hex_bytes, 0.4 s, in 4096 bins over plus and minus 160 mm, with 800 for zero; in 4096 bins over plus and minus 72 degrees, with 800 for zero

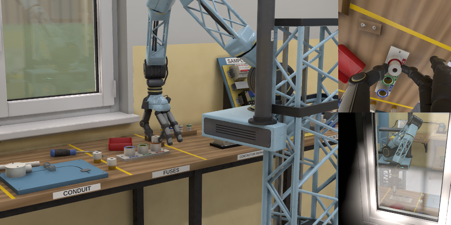R -56 476 2027, 1 100 -1, 80 -1 -61, 27, tips 0 -26 176, 30 99 175, 0 25 178, -30 95 176. Camera 547, 0 18 98, 100 0 0

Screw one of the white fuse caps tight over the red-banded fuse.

7FA8037F98098098C0CD180076182E8008008008008E4839800800800
